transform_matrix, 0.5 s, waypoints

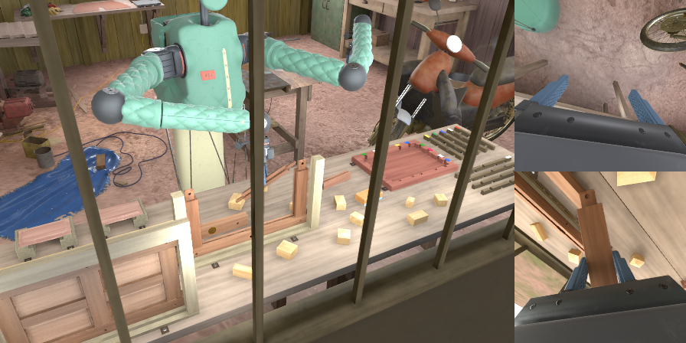R 775 -123 161, 37 -11 -92, -72 59 -36, 43. L 247 768 283, 0 0 -100, 0 100 0, 110. Base. Camera 1906 -812 1038, -73 43 -54, 51 86 0
right matrix: -0.584 -0.723 0.369 0.775 -0.799 0.591 -0.108 -0.123 -0.140 -0.358 -0.923 0.161; gripper: 0.043
left matrix: -1.000 0.000 -0.001 0.247 0.000 1.000 -0.002 0.768 0.001 -0.002 -1.000 0.283; gripper: 0.110
base: 0.000 0.000 0.000

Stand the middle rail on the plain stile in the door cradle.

right matrix: -0.689 -0.345 0.637 0.821 -0.454 0.891 -0.010 -0.198 -0.564 -0.296 -0.771 0.195; gripper: 0.034
left matrix: -1.000 0.000 -0.002 0.247 0.000 1.000 -0.001 0.768 0.002 -0.001 -1.000 0.282
